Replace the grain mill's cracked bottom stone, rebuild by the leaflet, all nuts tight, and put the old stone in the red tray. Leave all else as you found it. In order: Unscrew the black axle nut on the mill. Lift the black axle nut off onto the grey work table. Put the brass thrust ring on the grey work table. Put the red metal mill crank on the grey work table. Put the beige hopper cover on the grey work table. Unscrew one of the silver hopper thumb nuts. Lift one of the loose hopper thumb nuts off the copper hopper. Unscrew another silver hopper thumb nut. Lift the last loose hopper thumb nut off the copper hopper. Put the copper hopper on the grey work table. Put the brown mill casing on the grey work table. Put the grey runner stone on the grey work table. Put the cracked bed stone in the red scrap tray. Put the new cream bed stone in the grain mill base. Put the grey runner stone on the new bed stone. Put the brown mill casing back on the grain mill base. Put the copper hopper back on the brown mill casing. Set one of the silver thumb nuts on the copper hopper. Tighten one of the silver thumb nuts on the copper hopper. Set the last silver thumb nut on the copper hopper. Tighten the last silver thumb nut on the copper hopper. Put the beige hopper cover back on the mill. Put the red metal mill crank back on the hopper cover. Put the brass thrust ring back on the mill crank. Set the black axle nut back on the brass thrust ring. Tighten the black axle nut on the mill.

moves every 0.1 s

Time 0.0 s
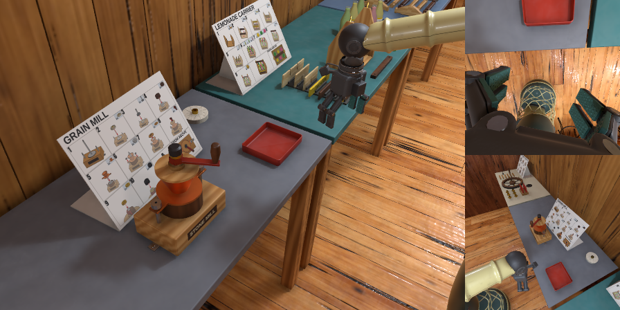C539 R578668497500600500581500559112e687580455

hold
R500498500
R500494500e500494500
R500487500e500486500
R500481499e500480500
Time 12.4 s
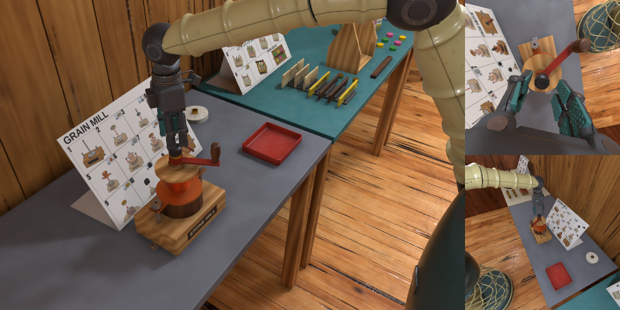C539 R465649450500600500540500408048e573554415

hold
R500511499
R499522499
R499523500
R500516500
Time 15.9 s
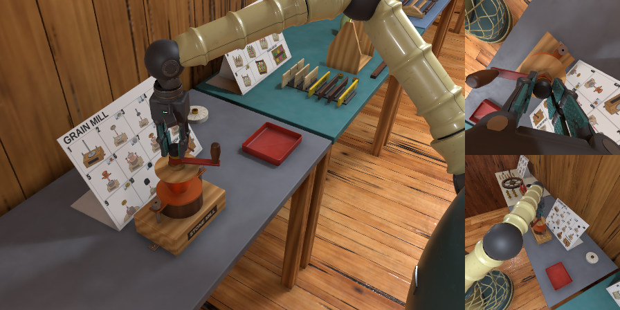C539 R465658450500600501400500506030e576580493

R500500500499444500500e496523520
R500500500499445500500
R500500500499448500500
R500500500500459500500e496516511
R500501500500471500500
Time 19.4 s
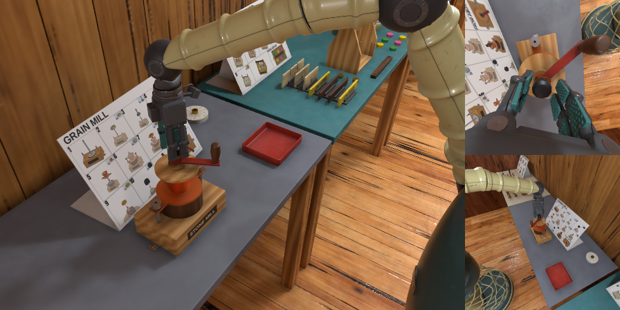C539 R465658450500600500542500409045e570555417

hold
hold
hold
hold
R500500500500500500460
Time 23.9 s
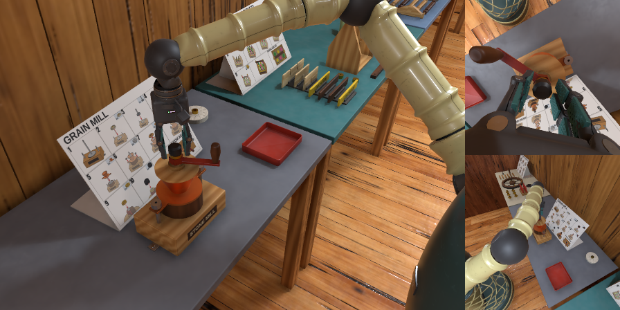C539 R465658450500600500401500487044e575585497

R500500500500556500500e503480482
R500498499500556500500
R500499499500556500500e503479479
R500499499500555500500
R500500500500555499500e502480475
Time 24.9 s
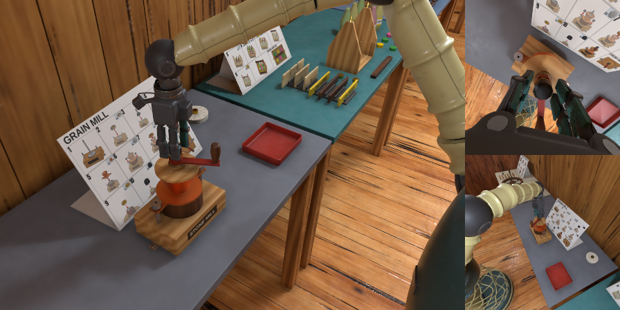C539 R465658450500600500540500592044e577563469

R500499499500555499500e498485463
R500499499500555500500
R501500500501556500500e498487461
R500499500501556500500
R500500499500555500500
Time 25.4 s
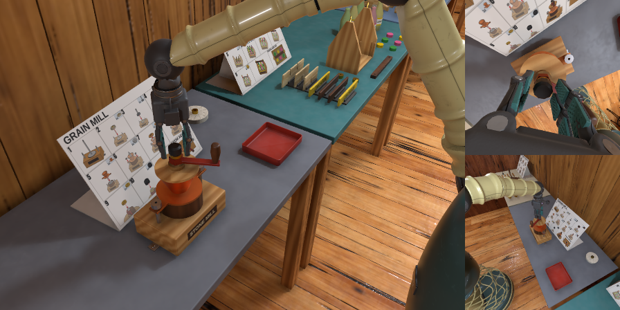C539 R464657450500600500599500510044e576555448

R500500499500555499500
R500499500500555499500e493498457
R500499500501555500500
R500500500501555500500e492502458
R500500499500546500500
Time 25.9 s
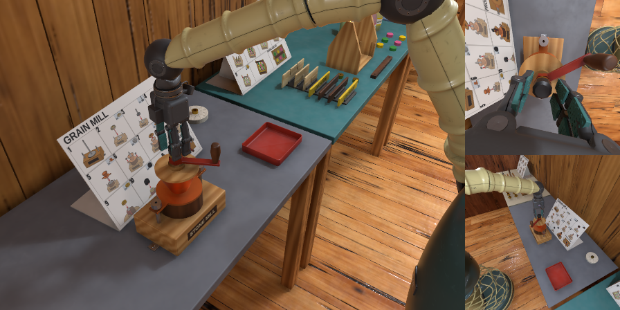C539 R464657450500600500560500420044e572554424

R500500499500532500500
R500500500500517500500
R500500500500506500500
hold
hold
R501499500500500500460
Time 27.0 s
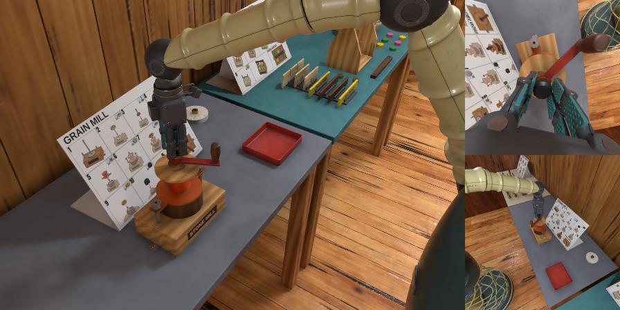C539 R465657450500600500540500408030e571555417

R500500498500460500500
R500500498500447500500e508496542
R500500499500444500500
R500500499499444500500
R500500499499444501500
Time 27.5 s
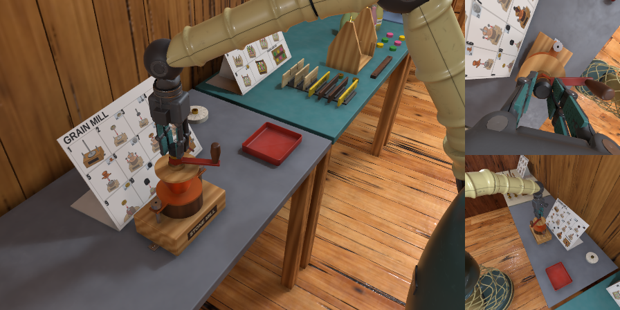C539 R465657450500600501597500475030e574554437

R500500499499444501500e507506548
R500500499499444500500
R500500499499444500500
R499500499499444500500e503514545
R499500499499444500500
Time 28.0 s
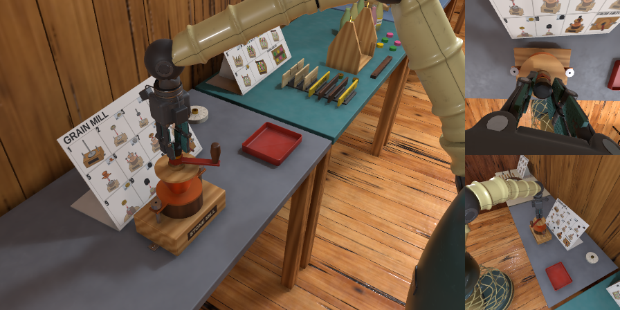C539 R465657450500600501569499572030e577559460

R499500499499445500500
R499500499499445500500e500520539
R499500499499444500500
R499500499499444500500
R499500499499445500500e497523532
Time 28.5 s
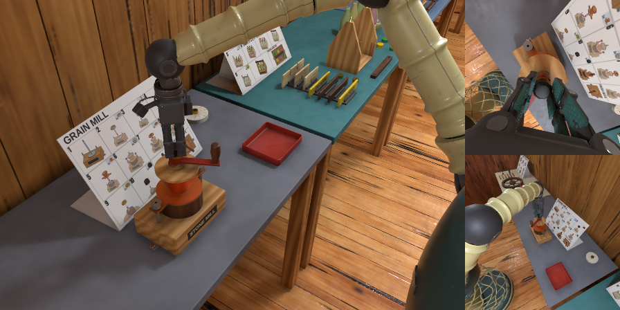C539 R465657450500600501471499596030e577568479

R499500499499445500500
R499500499499444500500
R499500499499444500500e495524525
R499500499499445500500
R499500499499445500500e495523521
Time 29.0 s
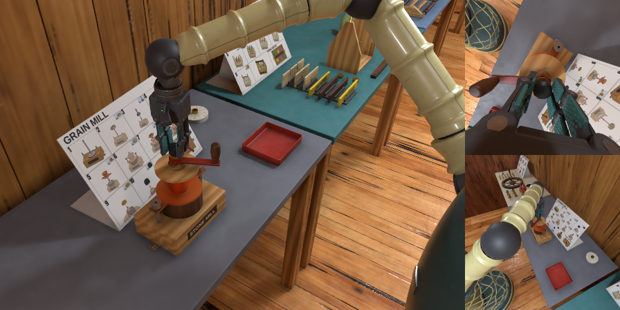C539 R465657450500600500402499522030e576580493

R500501499500444500500
R500501499500445500500e495523518
R500501499500446499500
R500501499500455499500
R500501499500467500500
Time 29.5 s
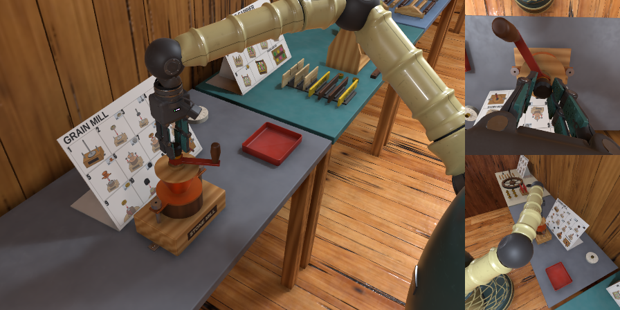C539 R465657450500600500428500431030e574590501

R500501499500481500500
R500501500500493499500
Re498504502
R500501500500500500500
hold
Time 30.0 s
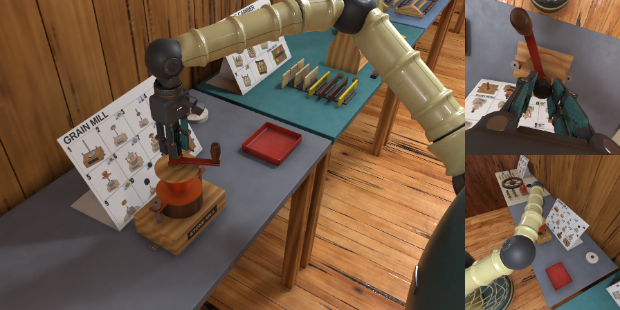C539 R465657450500600500441500420030e573592503

R500501500500500500514
R500501499500514500500
R500500499500536499500
R500498498500549499500e503483487
R500498499500553500500
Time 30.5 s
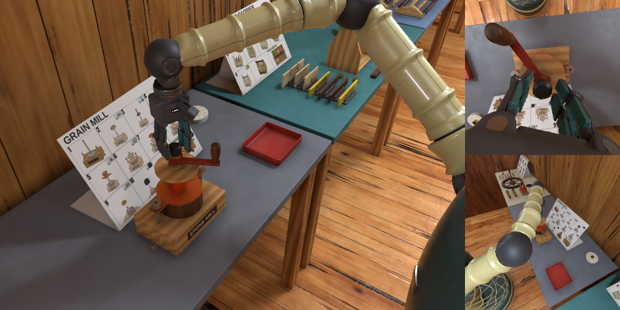C539 R465657450500600500411500453044e574588499

R500500500500554500500e504481486
R500500500500554500500
R500499499500555500500e504480481
R501499498501556500500
R501499499501556499500e503479477
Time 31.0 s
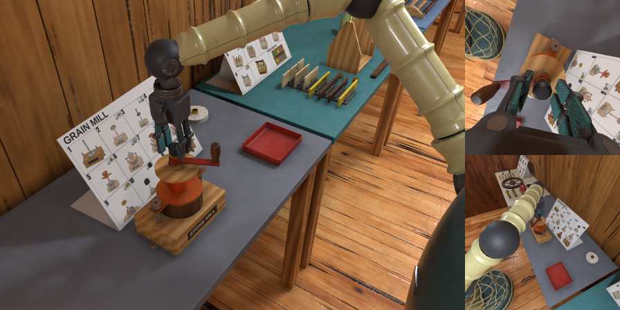C539 R465657450500600500415500553044e576577489

R500499499500556500500
R499500500500555500500
R500499500500555500500e502480472
R500498499500556500500
R500499499500556499500e500481468
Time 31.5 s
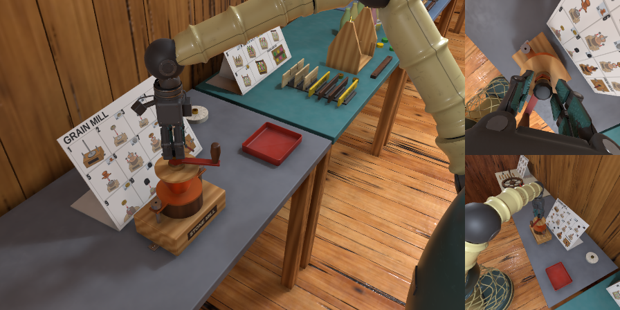C539 R464657450500600500505500600044e577565474

R500500499500556499500
R500500499500556500500
R501500499501555500500e499485462
R501498499501555500500
R500499500500549500500
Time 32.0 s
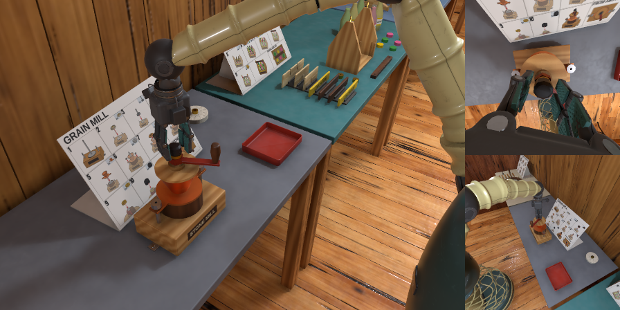C539 R465657450500600500589500545044e577557454

R499499500500536500500
R500500500500522499500
R500500500500510500500
hold
hold
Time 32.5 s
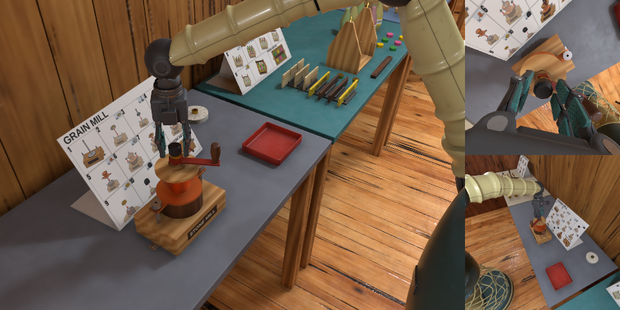C539 R465657450500600500600500508044e576555445

hold
hold
R500500500500500500460
R500500500500500500460
R500500499500499500460
R500500499500499500467
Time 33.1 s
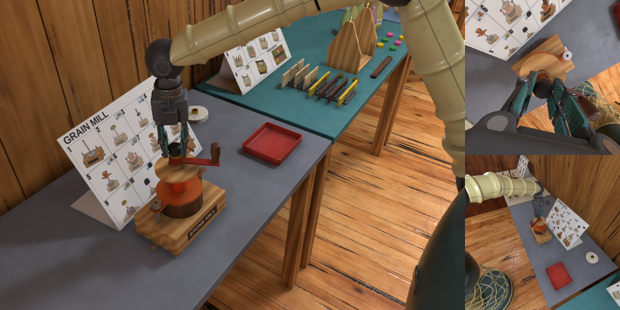C539 R465657450500600500600500509031e576555445

R500500499500498500500
R500500499500479500500e502505519
R500500499500457500500
R500500500500446500500
R499500499500444500500e502514544
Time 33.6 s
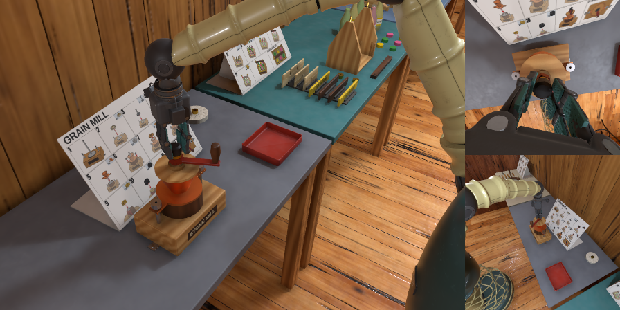C539 R465657450500600500581500558031e577557456

R499500499499444500500
R499500499499444500500
R499500499499444500500
R499500499499443500500e499522536
R499500499499443500500
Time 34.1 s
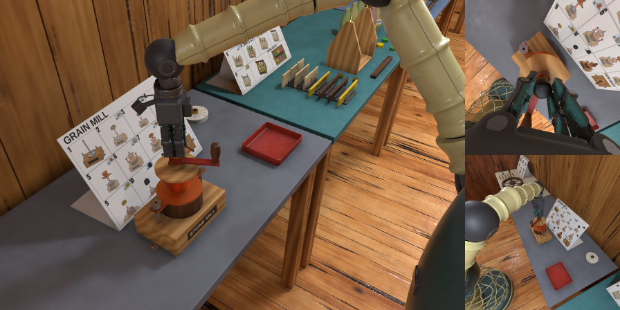C539 R465657450500600501489499599031e577567477

R499500499499444501500e497523532
R499500498499444501500
R499500498499444500500e496524527
R499500498499444500500
R499500498499444500500
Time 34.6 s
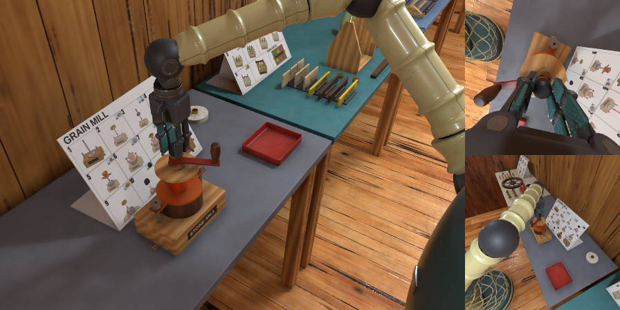C539 R465657450500600501408500539031e576578491

R499499498499444500500e496523521
R499498498499444500500
R500497498499444500500
R500496498499446500500e496520515
R500497499499457500500e496518513
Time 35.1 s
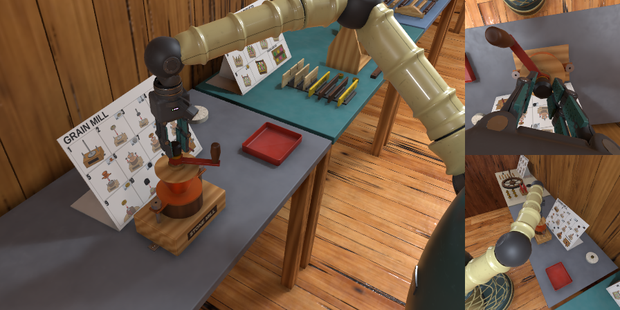C539 R465656450500600501420500440031e574589500

R500499499499470500500
R500499499500483500500
hold
hold
hold
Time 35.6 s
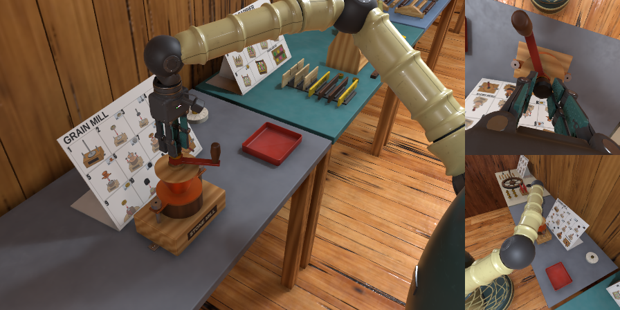C539 R464655450500600500441500419031e573592502

R502492504500502500500
R505486510500505500500
R511492521500510500500
R515505532500513500500e520503518
R517518538500515500500e522509523
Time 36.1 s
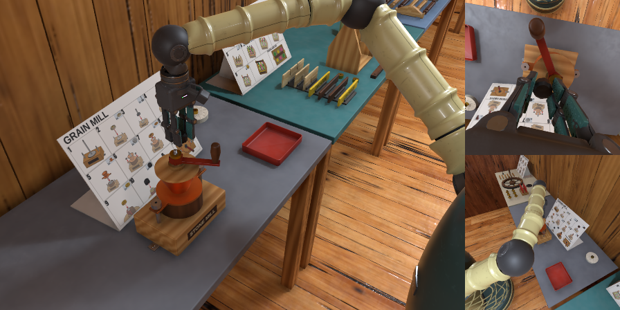C539 R469653459499600500431500428031e580591506

R517526539500517499500e521510523
R516531535500517499500e519511521
R515535531500517500500
R514539528500517500500
R512541526500517500500
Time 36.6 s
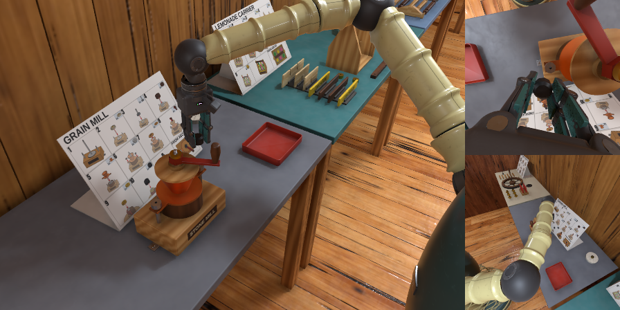C539 R477671478500600500411500454030e590597517

R510543521500517500500e507514513
R509545518501517500500e504516512
R507547515501517500500e501515509
R506548512500517500500e498515507
R505549508500517500500e495514505
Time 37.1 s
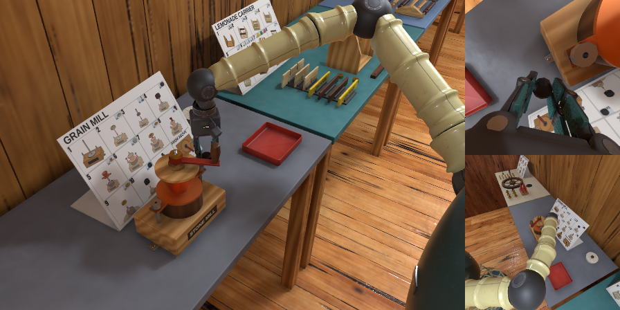C539 R481697487500600500401500485030e591605523

R504548506500516500500e493513503
R502543503500514500500e491513502
R501535501500511500500e491512501
R501525500501506500500
R501515499
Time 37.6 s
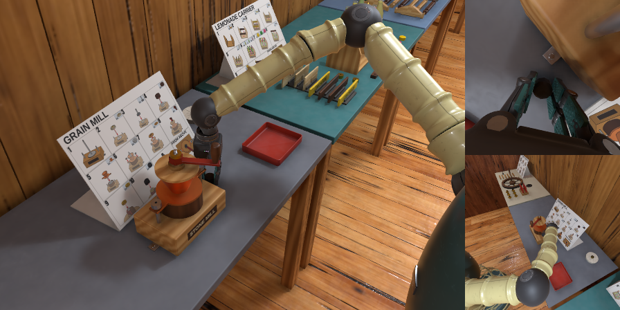C539 R482718490501600500400501507030e587611524

R500506499
hold
hold
R500503500500500500517
hold
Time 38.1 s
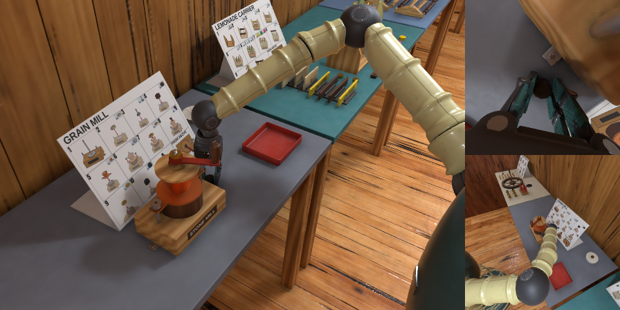C539 R482719489500600500400500508032e586612524

hold
hold
hold
hold
R500482499500502500500
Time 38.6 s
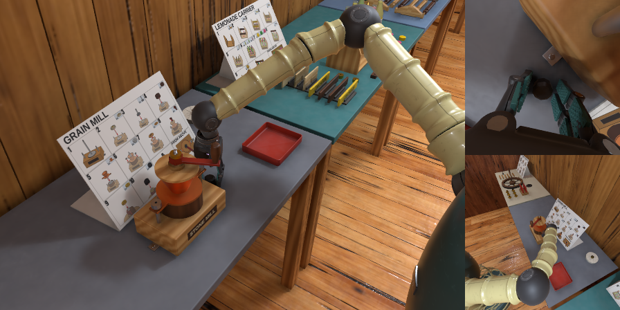C539 R482720489500600500400500508048e586612524

R499463498500504500500e510486499
R498450495500509500500
R497447492500514500500
R494446488500517500500e505473487
R492447484500517499500e501475485
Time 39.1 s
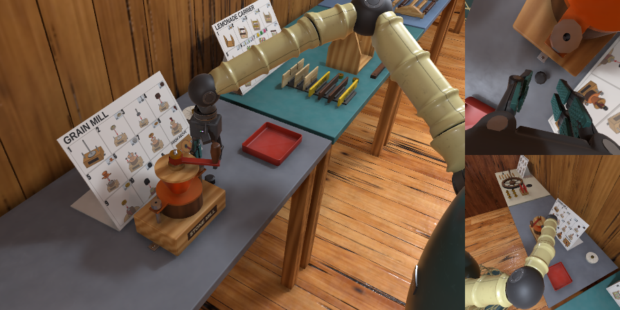C539 R481695486499600500404499527048e591600520

R490448480500516499500e497474481
R489450476500516500500e495474479
R488453472500517500500e492475476
R486454470500517500500e490475474
R485457468500516499500e487476472
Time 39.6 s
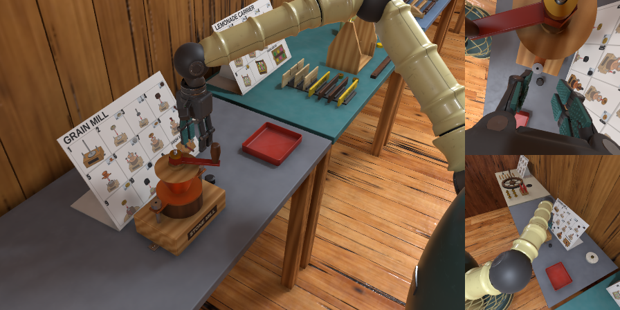C539 R475668473499600500417500556048e588586508

R484459466500516499500e486477470
R483463463500517500500e485479468
R483467461500516500500e484482467
R485480466500513500500
R487493474500510500500
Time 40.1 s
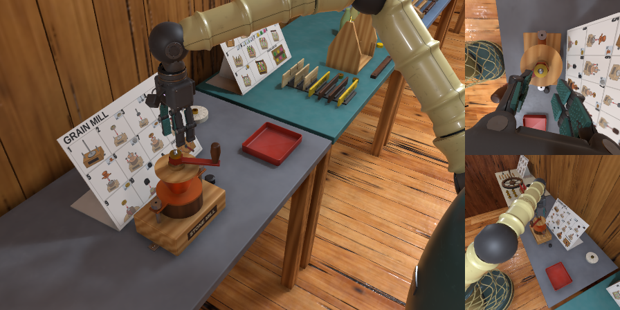C539 R466650454500600500437500578048e579576491

R493500486500506500500
hold
hold
hold
R500500499500500500496
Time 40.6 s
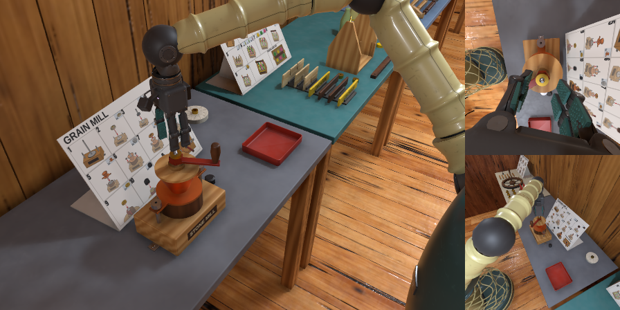C539 R465650450500600500442500581048e577575488

hold
hold
hold
hold
hold
R500513500
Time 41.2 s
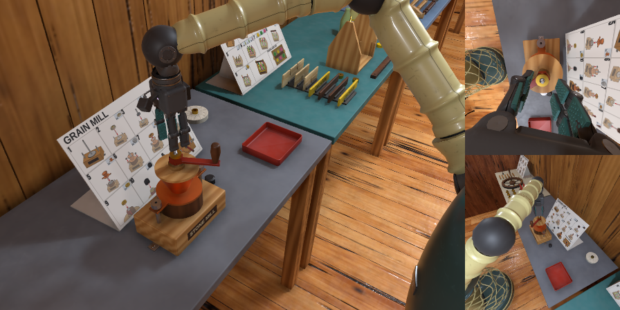C539 R465650450500600500442500581044e577575488

R501525501
R500526501e497509507
R500518500
R501509499
R501502499
